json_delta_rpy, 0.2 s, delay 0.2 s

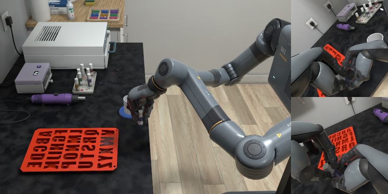R 616 -16 100, 8 86 -50, 96 -20 -19, 6, tips 18 30 124, 25 60 124, 6 45 64, -14 43 56. L 617 -9 138, 0 0 -100, -96 30 0, 6, tips 17 -32 123, 24 -54 124, 6 -55 125, -14 -43 56. Camera 642 875 808, -4 -82 -57, -100 4 2

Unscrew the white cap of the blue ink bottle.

{"right": {"grip": 0.00, "index": {"index_x": 0.0, "index_y": 1.0, "index_z": 0.8}}, "left": {"grip": 0.08, "thumb": {"thumb_x": -1.0, "thumb_y": 6.0, "thumb_z": 1.0}, "index": {"index_x": 0.0, "index_y": -3.7, "index_z": 0.7}, "middle": {"middle_x": 0.0, "middle_y": -3.6, "middle_z": 1.0}}}
